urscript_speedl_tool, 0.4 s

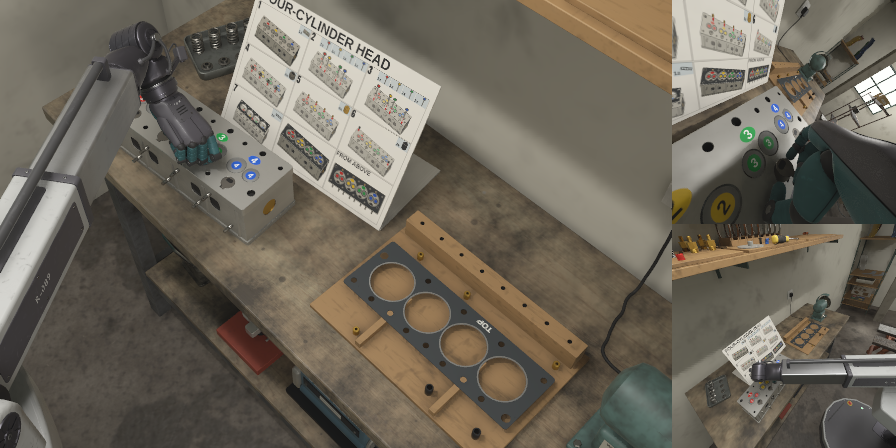R -260 1166 978, -10 99 -13, 79 0 -61, 16, tips 17 23 105, 17 72 105, 6 36 87, -9 31 78, -18 32 70. Base. Camera 1274, 0 81 58, 100 0 0

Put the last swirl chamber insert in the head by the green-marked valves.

speedl(in_tool([0.000, 0.001, 0.002, 0.00, 0.00, 0.00]), a=5)
rq_move(230)
set_thumb([0.002, 0.011, -0.003])
set_index([0.000, -0.012, -0.002])
set_middle([0.000, 0.000, 0.000])
set_ring([0.000, 0.000, 0.000])
set_little([0.000, 0.000, 0.000])
set_base([0.000, 0.000, 0.000])
